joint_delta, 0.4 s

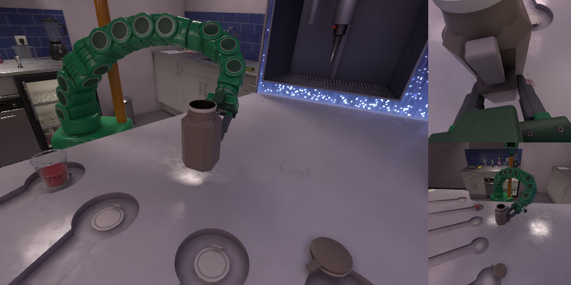R joints -56 16 -15 12 -29 31 102, 440 627 1071, 70 -30 -65, -38 -92 1, 52. Camera 1024 631 1370, -87 1 -49, -1 100 4

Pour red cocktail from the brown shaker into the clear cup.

R516524485474475492457490
